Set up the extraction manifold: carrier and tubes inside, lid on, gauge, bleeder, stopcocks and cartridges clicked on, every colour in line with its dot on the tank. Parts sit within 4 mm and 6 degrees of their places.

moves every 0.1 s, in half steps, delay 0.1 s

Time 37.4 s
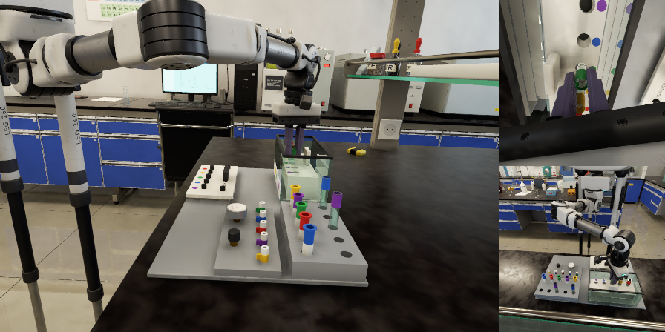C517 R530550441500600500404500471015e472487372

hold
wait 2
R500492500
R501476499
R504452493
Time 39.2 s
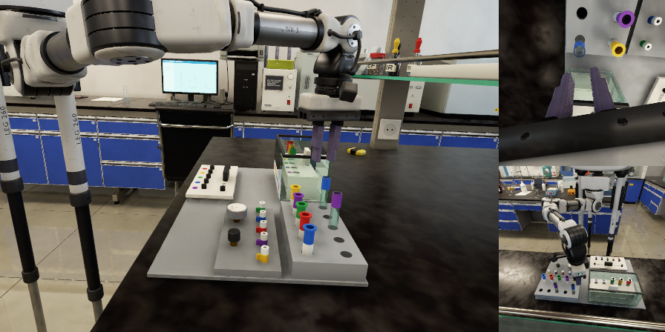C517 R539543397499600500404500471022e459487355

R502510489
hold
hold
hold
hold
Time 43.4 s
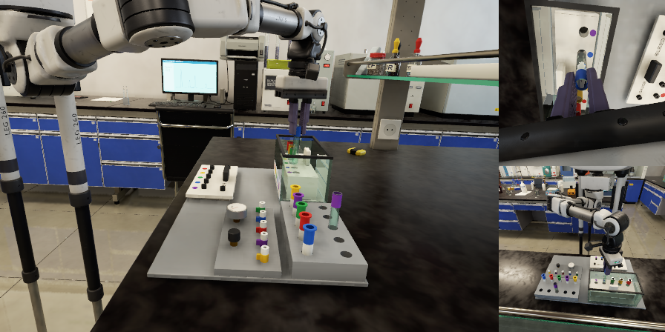C517 R530534431500600500404500471015e467480367

R499528499
R499538499e501512496
R500554500e501516496
R501562501
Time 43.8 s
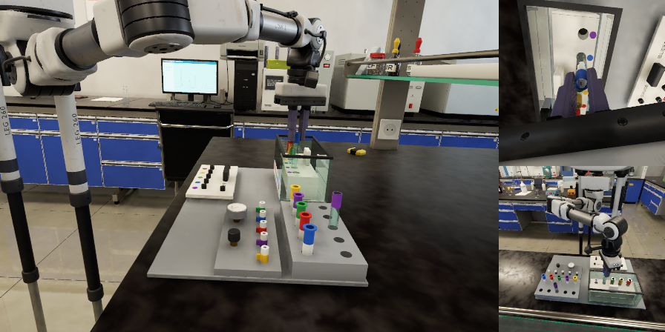C517 R529540431500600500404500471015e467482366

R499556501
R500536500
R500516500
hold
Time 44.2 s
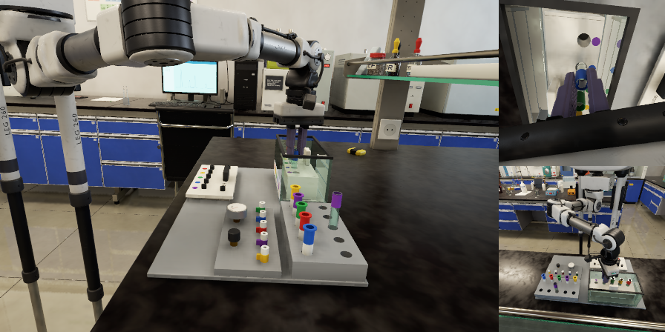C517 R529550431500600500404500471015e468487366

hold
R500502500500500500508
hold
hold
hold
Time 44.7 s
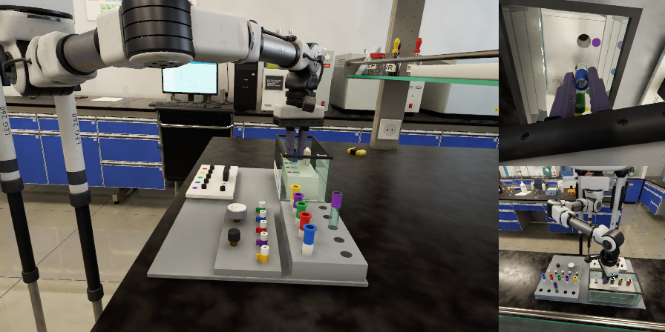C517 R529550431500600500404500471023e468487366

R500490500
R500472500
R501458496
R502450489e493472499
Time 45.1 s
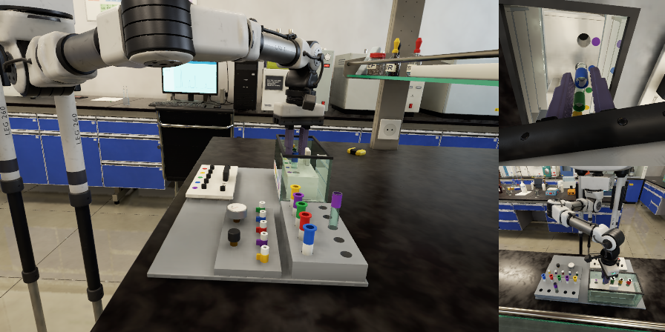C517 R529546431500600500404500471023e467485366

R506456467e485476486
R513468439e476484473
R516486412e469496460
R518496397e467504456
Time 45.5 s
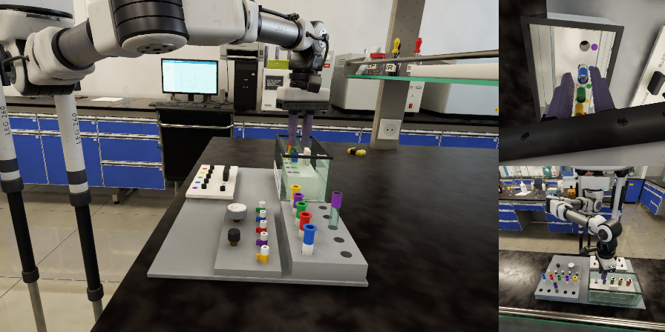C517 R531539422500600500404500471023e463482361

R519500393e466504458
R521506392
R521510392
R521512392e472514469
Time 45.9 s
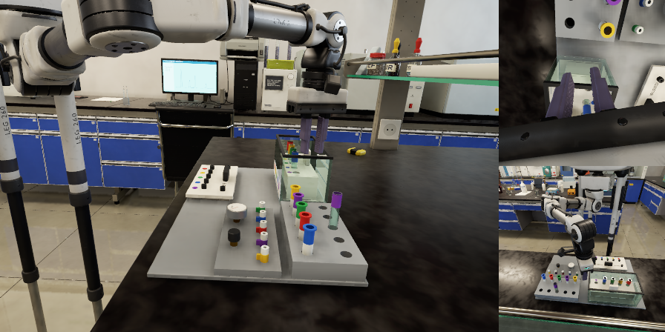C517 R534539401500600500404500471023e457484353

R518514394e479512475
R518518400e481512480
R515520416e485514484
R513520439e492512490
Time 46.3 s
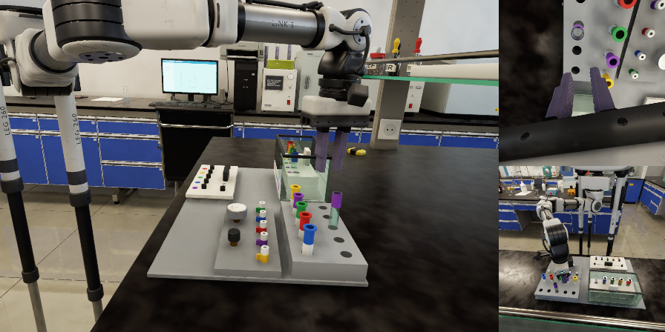C517 R538542380499600500404500471023e453487349

R507514463
hold
R501502496
hold
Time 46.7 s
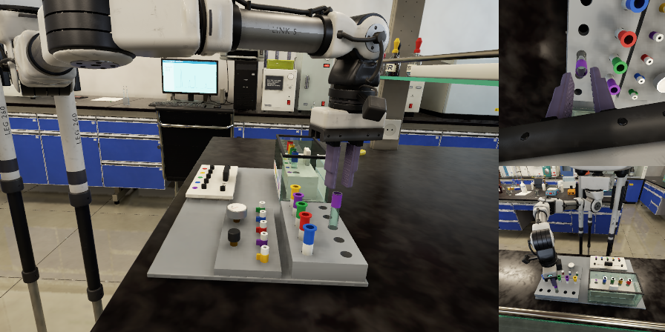C517 R539545373500600500404500471023e453488348

hold
R500522503
R499542501
R499544501
R500530500
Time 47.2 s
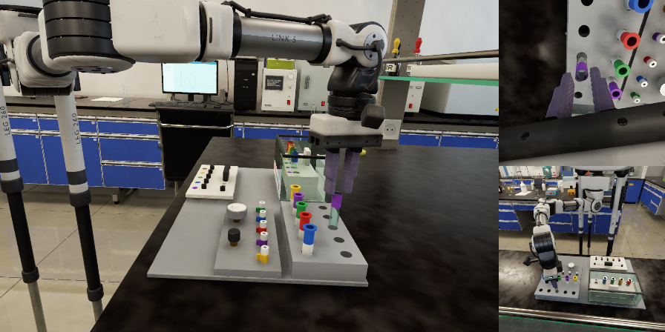C517 R539549373500600500404500471023e453490348

R500514500
hold
hold
R500500500500500500490
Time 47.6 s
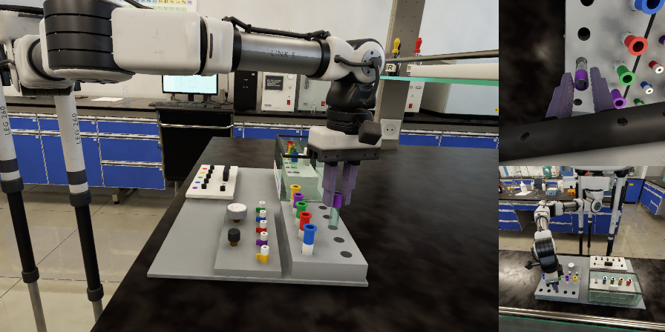C517 R539553373500600500404500471023e453492348

hold
hold
hold
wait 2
R500488500
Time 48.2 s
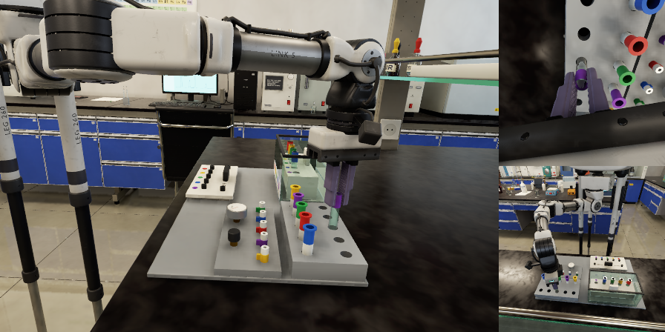C517 R539553373500600500404500471015e453492348

R500470500500500500497e500480503
R501444501e496466504
R500418500e496456507
R496402516e498450511
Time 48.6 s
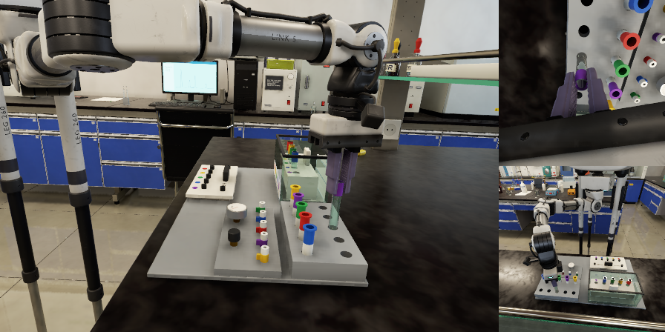C517 R539543373500600500404500471014e453487349

R492402539e504450517
R486412566500500500500e502454518
R482424581e507458522
R479436592e511464526
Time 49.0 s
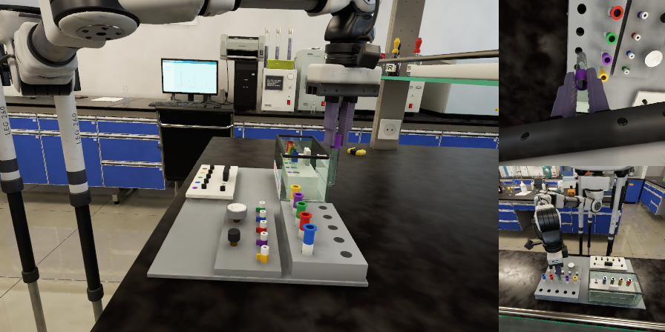C517 R537524384500600500404500471014e453477352

R479444600e515468530
R478458604e518472533
R476468609e521476536
R476490606e523486534
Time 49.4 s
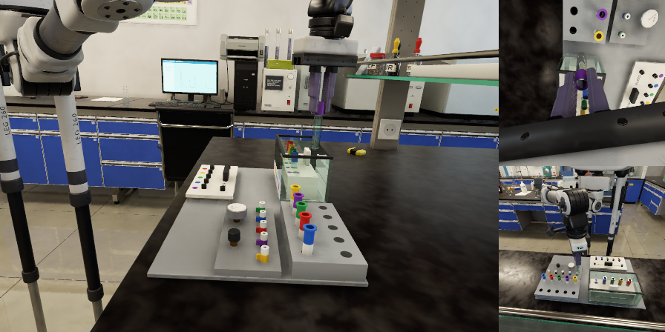C517 R532515405500600500404500471014e457471359

R477516599e524498530
R483550574e522516517
R491580543e517534502
R496586516e512542492
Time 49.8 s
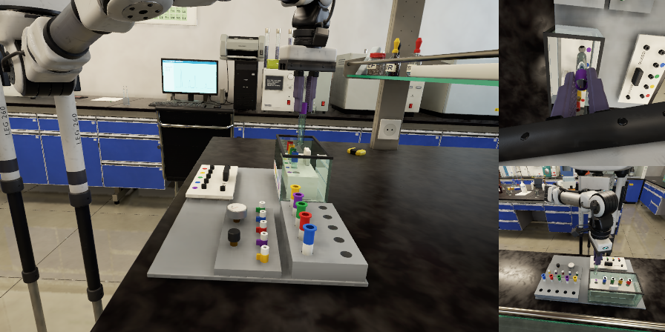C517 R529523421500600500404500471014e461473363

R499570504e505532491
R500544500
R500520500
hold
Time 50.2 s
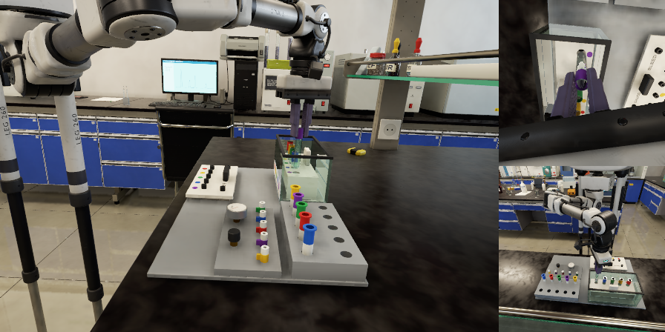C517 R529534422500600500404500471014e462478361

hold
R500506500
R501514501
R501526501
R501536501
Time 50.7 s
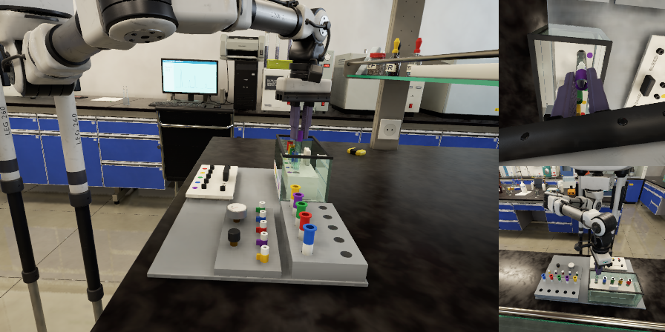C517 R529535422500600500404500471014e462479361

R500554500e504522496
R499564499e504526496
R500554500e503526494
R500538500e501520496
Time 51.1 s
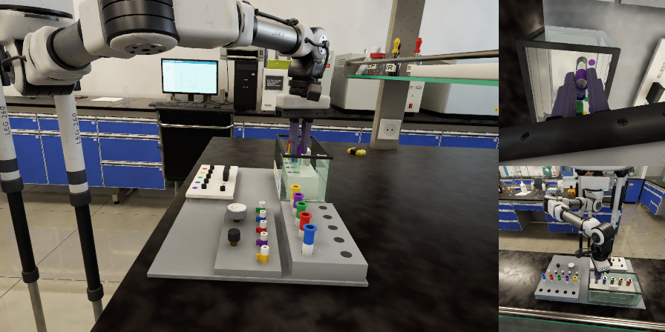C517 R529547422500600500404500471014e464485360

R500516500
hold
R500500500
hold
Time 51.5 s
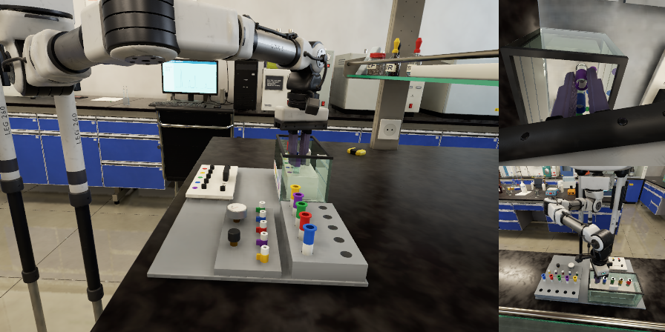C517 R529550422500600500404500471014e464486360

hold
R500500500500500500508
hold
hold
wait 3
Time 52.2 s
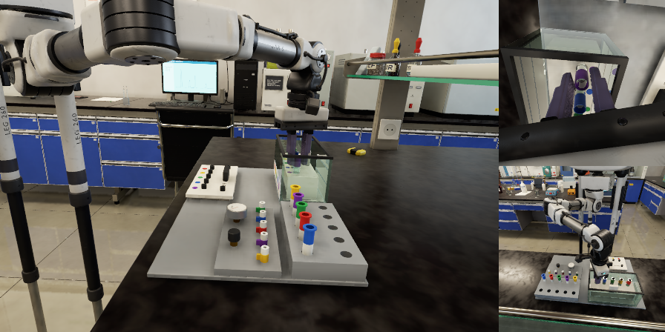C517 R529550422500600500404500471022e464486360

R500492500
R500476500
R500452500
R497432500e495464506
R483434506500502500500
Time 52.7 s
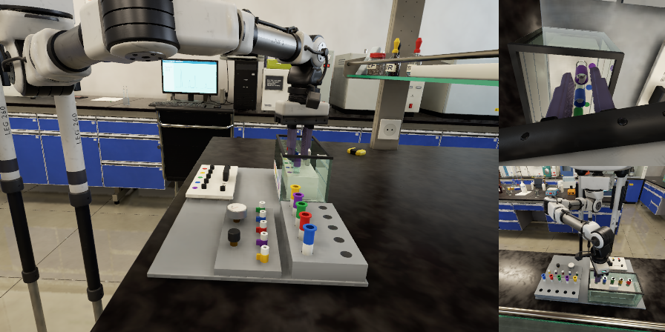C517 R529543422500600500404500471022e463482361

R461452519500506500500
R436482531500510500504
R420508538500514500500e481486482
R410528542501518501500e482488484
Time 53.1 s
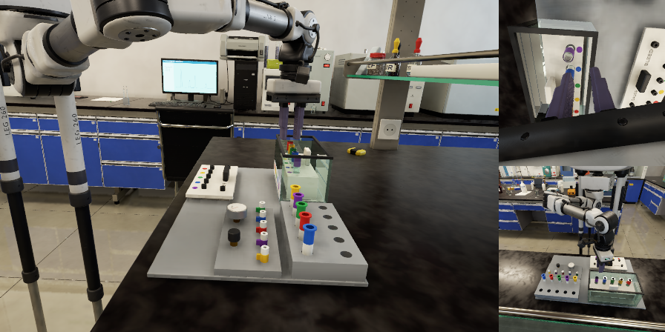C517 R520536426500600500403500476022e460478359

R408538541501520501500e487494488
R410546542500520503500e494502492
R414552541499520501500e501506499
R420554538500518500500e504508501
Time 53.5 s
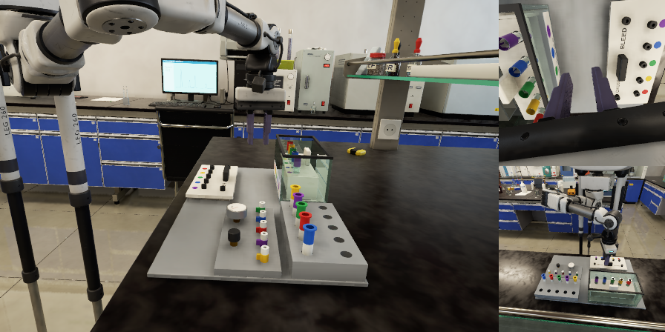C517 R502544435500600500401500489026e458477357

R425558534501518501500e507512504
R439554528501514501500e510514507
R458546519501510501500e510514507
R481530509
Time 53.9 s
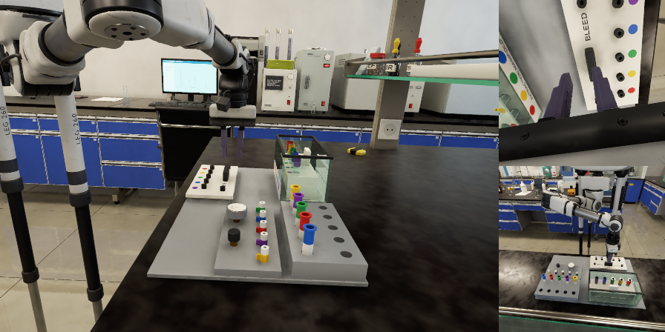C517 R488555441500600500400500501026e460479358

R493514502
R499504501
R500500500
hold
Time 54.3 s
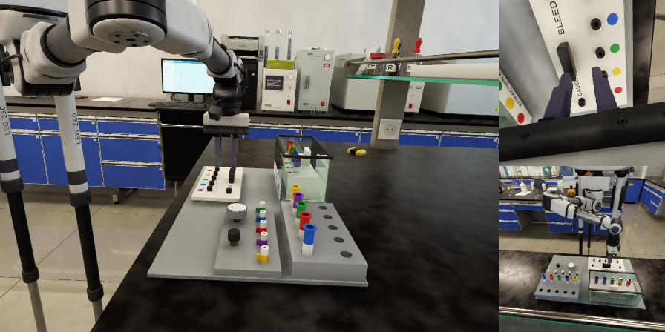C517 R487558442500600501400500502026e460480358

hold
R508496494
R516494485
R527492476
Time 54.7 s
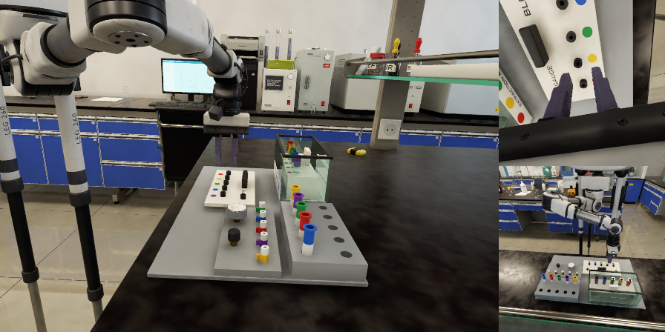C517 R488557441500600501400500502026e460480357

R533494473
R529502477
R519510485
R510508492
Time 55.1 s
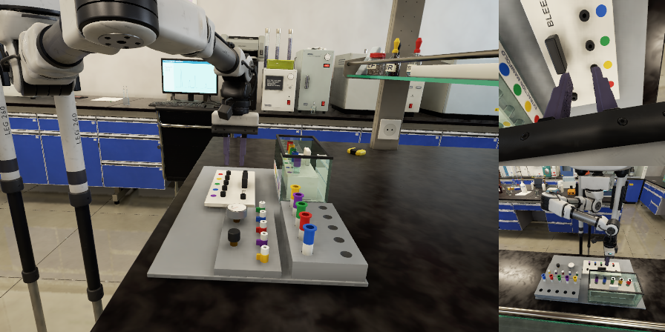C517 R493557437500600501400500502026e458482355

hold
R500500500
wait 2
R512496490
R523492481e493492496
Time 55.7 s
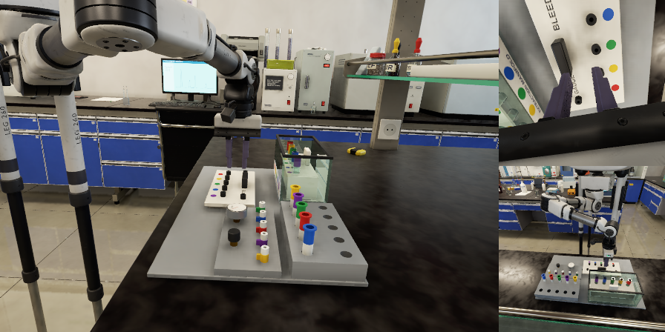C517 R494558436500600501400500502026e458482355

R527498476
R522506479
R514508485
hold
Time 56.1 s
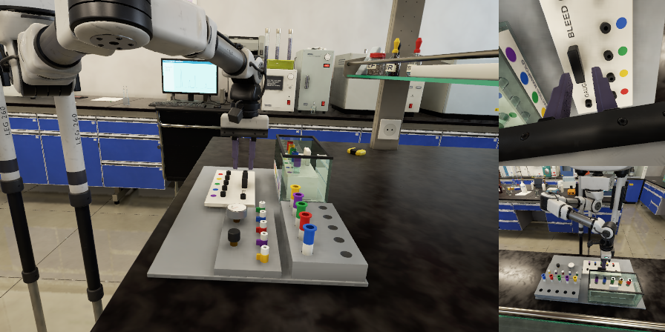C517 R499557432500600501400500502026e457482354

hold
hold
hold
R501522501
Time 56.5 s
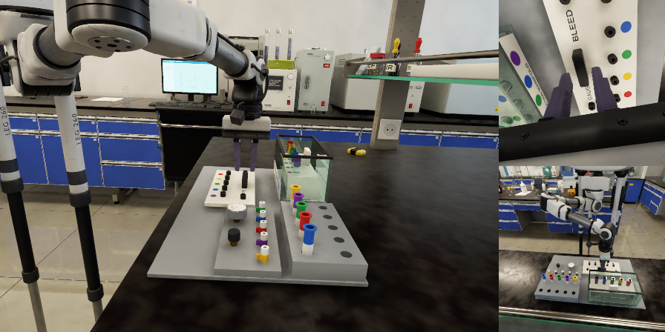C517 R499558431500600501400500502026e456482353

R500544503
R499548501
R499532499
R500514500
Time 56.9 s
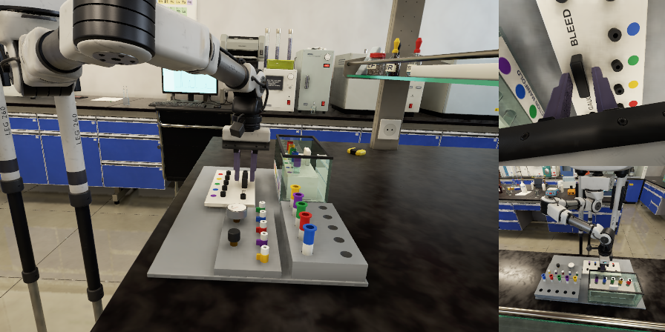C517 R499566431500600500400500502026e458487354

hold
R500502500
R500500500500502500474
R500500500e502492504
R500500500500500500500
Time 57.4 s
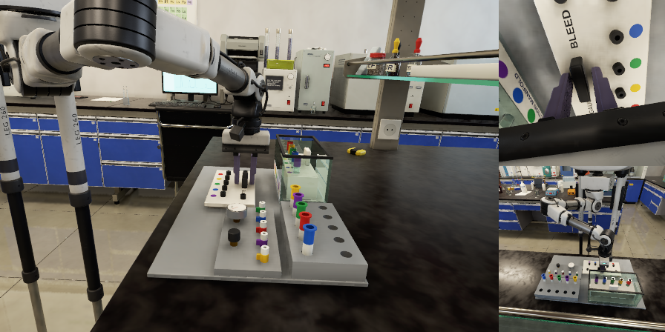C517 R499566431500600500400500502026e458487354

R500500500
hold
hold
R500498500
R500484500
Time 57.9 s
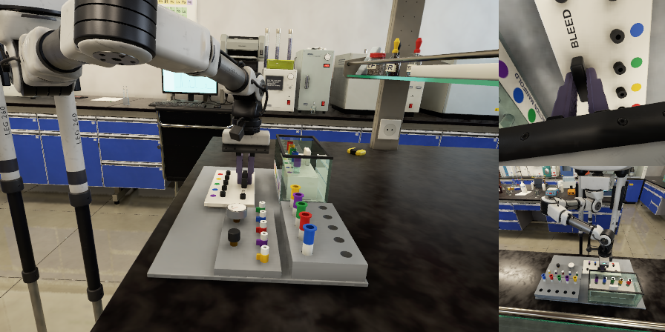C517 R499566431500600500400500502014e458486354

R500464500
R500434500
R503414500e487456502
R511400502e489450506
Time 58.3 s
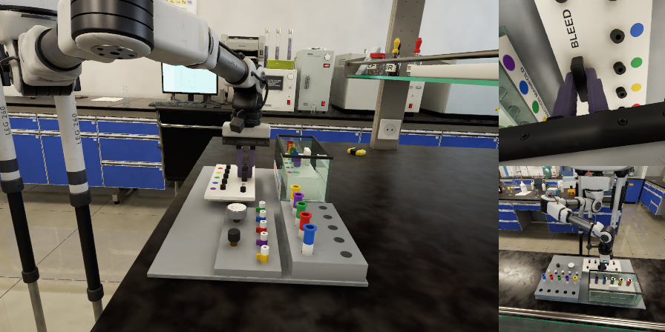C517 R499558431500600500400500502014e456481353

R527400506e498454517
R546408512e511466526
R562420516e523474537
R579434518e533484547
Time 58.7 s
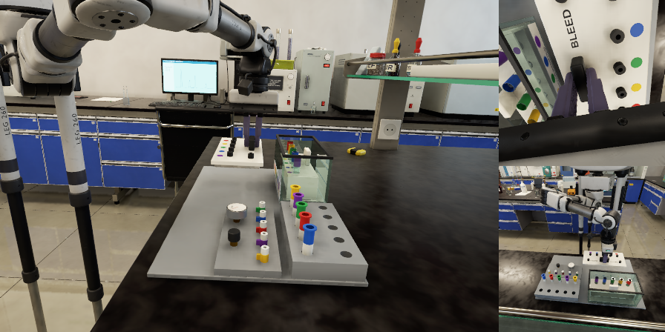C517 R506539433500600501400500502014e458473358

R590452520e539492555
R599470523e545500563
R600484524
R596500523
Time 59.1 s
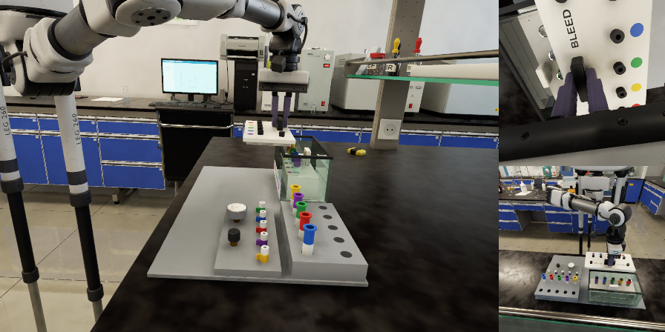C517 R524530437499600501400499502014e467473370

R587514520
R564524513
R539526508499500499500e518514530
R516518504
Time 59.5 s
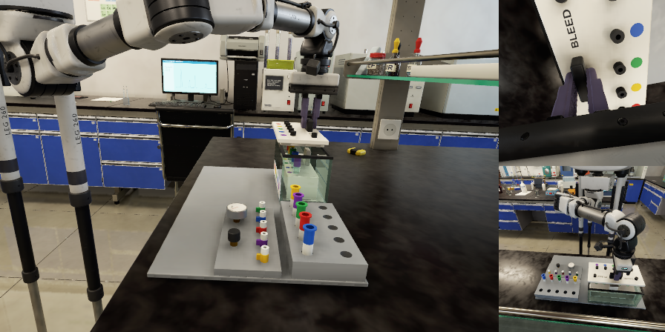C517 R540533440500600501400500502014e473478380

hold
hold
R500498500
hold
R500502500
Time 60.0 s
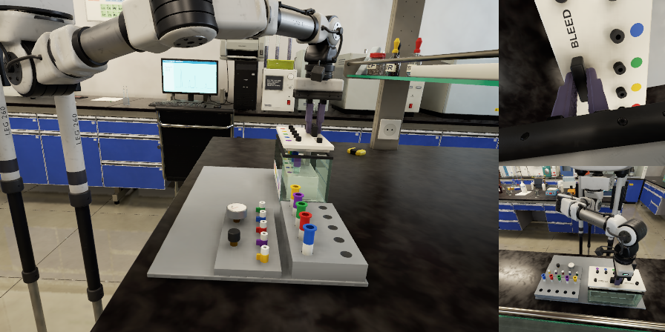C517 R541535440500600500400500502014e474478381

R500508500501500501500
R501512501
R501514501
R499512501
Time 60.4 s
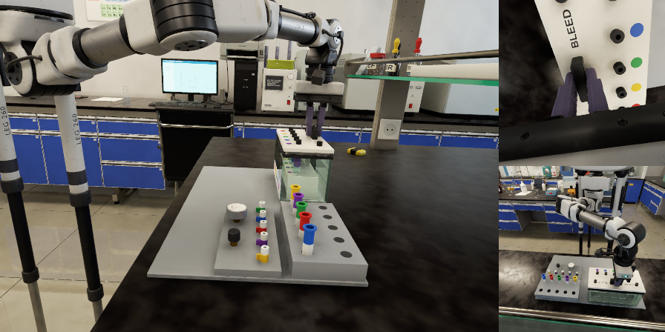C517 R542537441500600501400500502014e474480380

R499508499
R499502499
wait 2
R500504500500500500512
hold
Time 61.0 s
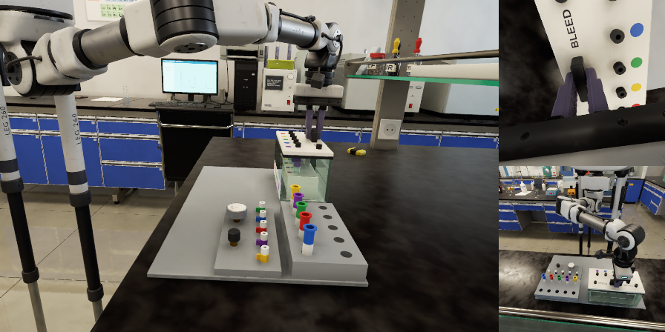C517 R541538441500600501400500502014e474481380

hold
hold
R500500500
hold
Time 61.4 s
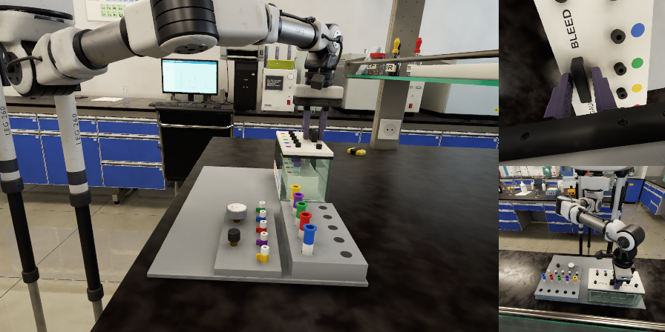C517 R541539441500600501400500502026e474481380

R500490500
R500474500
R497456497e494474503
R492444490e491470498
R479450473500500500523e479468475
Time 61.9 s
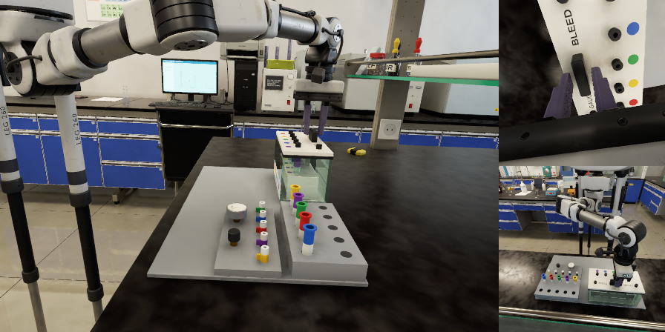C517 R541533440500600500400500502026e473477380

R461470448e465478444
R444494427e451486420
R436512419e444498410
R433524417e438500414
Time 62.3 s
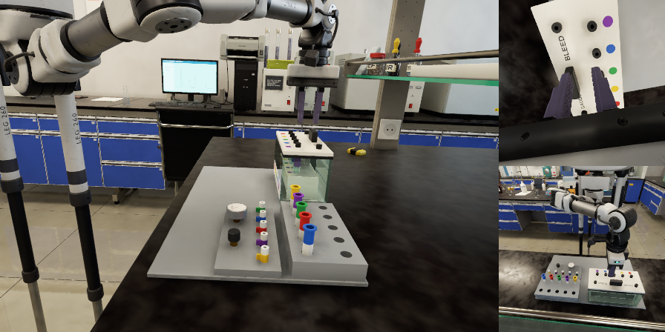C517 R532528429500600500400500502038e464474366

R435530416e435506416
R435534416e433508422
R436538419e430510428
R436544422
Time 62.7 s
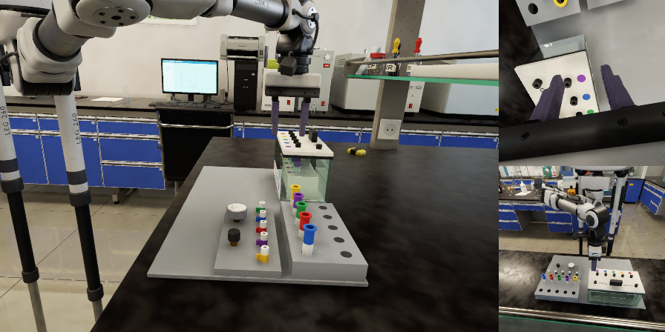C517 R519534413500600501400500502049e450475350

R439546422
R440550423e430524444
R441554425e427520449
R445558430e427520455
